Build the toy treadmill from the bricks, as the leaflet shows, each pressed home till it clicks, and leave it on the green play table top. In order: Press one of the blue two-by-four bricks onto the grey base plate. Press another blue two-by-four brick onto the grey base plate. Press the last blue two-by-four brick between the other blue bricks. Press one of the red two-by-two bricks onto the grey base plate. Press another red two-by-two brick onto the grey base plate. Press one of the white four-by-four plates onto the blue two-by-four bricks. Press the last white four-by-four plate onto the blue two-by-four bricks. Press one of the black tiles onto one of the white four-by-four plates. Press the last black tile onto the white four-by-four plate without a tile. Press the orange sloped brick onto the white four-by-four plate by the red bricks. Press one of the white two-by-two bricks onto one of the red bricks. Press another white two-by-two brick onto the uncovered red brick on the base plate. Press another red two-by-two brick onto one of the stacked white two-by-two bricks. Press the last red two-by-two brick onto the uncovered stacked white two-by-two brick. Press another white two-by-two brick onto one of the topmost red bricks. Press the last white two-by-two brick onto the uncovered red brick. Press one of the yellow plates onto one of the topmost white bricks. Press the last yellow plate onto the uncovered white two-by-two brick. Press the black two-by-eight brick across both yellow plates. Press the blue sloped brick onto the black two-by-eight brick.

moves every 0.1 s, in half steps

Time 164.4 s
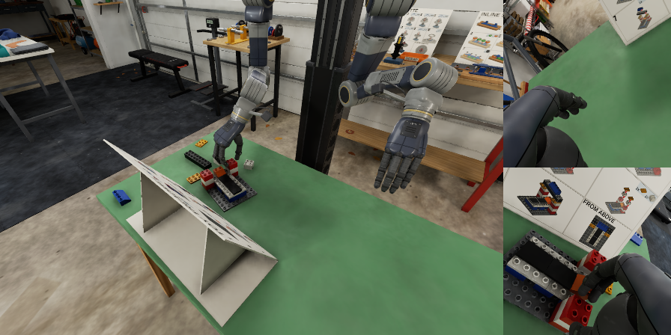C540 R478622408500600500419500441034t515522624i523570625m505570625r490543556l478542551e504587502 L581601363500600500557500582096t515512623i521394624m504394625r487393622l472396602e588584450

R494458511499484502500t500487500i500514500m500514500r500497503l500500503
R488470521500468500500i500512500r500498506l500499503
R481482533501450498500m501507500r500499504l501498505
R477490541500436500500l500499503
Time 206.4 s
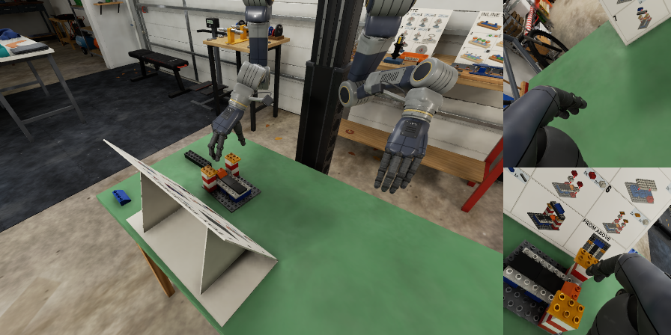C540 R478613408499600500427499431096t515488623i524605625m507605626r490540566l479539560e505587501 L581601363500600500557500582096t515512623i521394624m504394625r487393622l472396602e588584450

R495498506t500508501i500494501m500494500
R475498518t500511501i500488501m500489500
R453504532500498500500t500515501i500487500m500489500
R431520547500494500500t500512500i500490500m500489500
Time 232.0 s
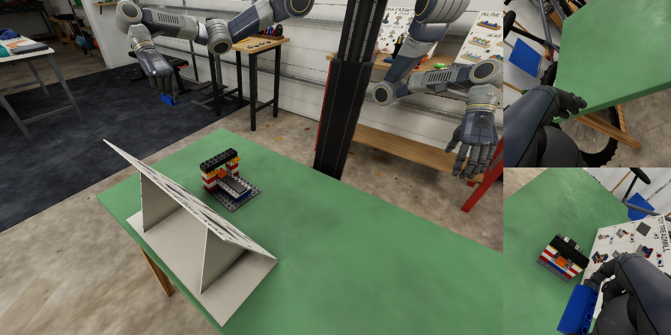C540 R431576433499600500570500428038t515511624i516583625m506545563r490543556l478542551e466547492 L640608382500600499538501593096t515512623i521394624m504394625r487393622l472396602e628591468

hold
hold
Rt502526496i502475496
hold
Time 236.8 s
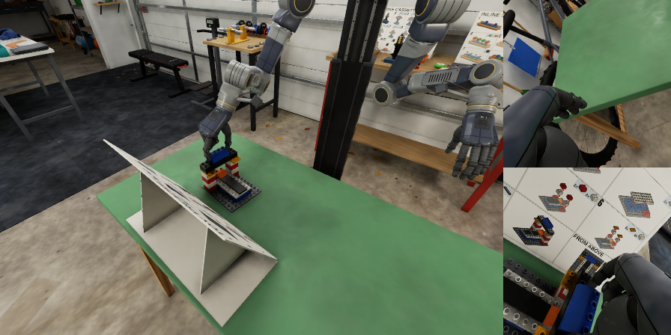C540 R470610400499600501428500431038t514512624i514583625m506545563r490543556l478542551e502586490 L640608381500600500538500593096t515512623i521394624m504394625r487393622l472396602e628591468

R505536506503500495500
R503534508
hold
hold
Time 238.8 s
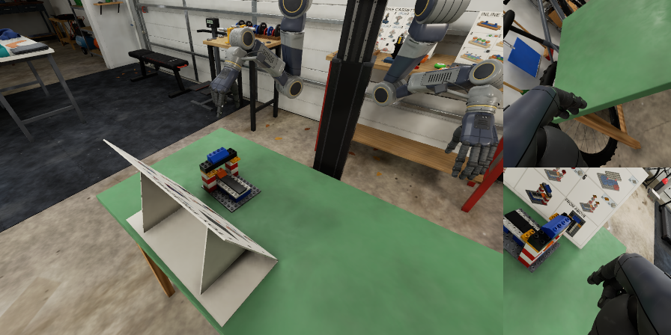C540 R475596446500600501439500421060t515495624i515595627m506544574r490541565l479539559e537595500 L639608381500600500538500593096t515512623i521394624m504394625r487393622l472396602e628591468

R504506528502498499500
hold
R500500503
hold
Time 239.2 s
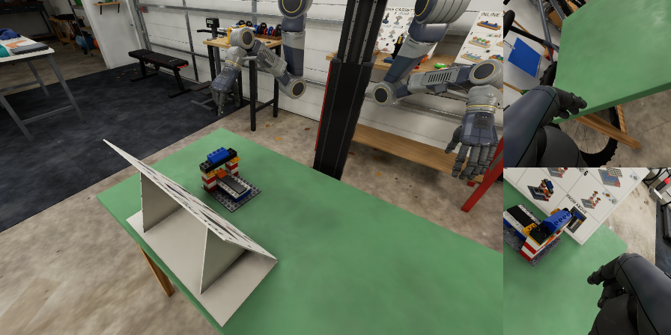C540 R475596449500600501439501420060t515495624i515595627m506544574r490540566l478539559e540594498 L639608381500600500538500593096t515512623i521394624m504394625r487393622l472396602e628591468

hold
hold
hold
hold
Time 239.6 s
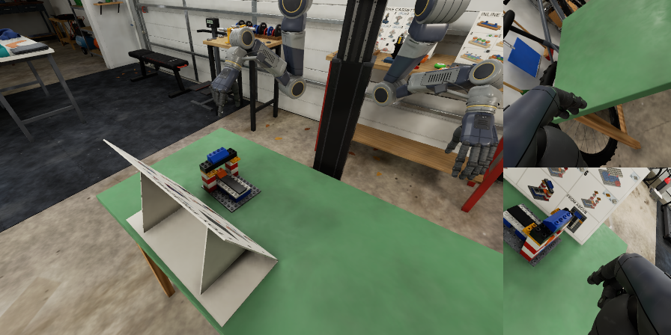C540 R475596449500600501439501420060t515495624i515595627m506544574r490540566l478539559e540594498 L639608381500600500538500593096t515512623i521394624m504394625r487393622l472396602e628591468

hold
hold
hold
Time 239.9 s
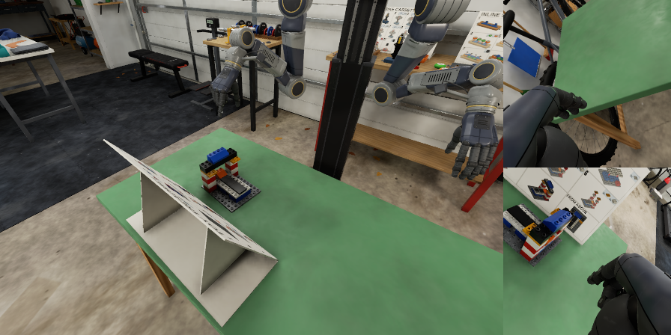C540 R475596449500600501439501420060t515495624i515595627m506544574r490540566l478539559e540594498 L639608381500600500538500593096t515512623i521394624m504394625r487393622l472396602e628591468

hold
hold
hold
hold
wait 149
done
